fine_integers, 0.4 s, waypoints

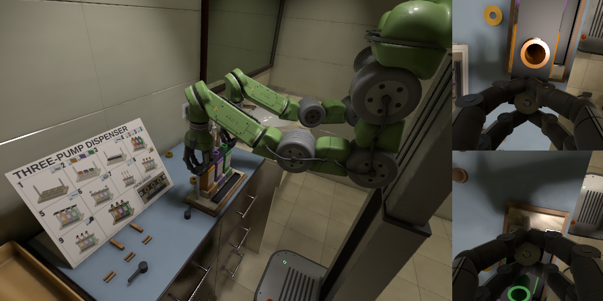R 510 6 177, 0 -1 -100, -98 -21 0, 0, tips 19 -7 146, 18 6 145, -18 6 146, -18 -6 145. L 509 242 179, 0 0 -100, -99 -13 0, 0, tips 19 4 146, 18 -8 147, -18 -5 147, -18 7 147. Base. Camera 150 773 650, 37 -77 -52, -87 -48 8
50978,644,17677,24414,-19689,81,0,1898,-652,14574,1842,622,14469,-1842,570,14556,-1842,-598,14537,50885,24210,17883,-23606,20723,-42,0,1898,402,14637,1842,-786,14653,-1842,-542,14657,-1842,650,14719,0,0,0

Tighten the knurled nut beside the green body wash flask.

50987,660,17791,13645,-28205,12,0,1880,112,14197,1842,-290,14073,-1842,-509,14010,-1842,493,14071,50892,24208,17901,-12606,28798,-50,0,1888,-546,14238,1842,614,13953,-1842,858,13957,-1842,-950,13919,-14,-19,-2
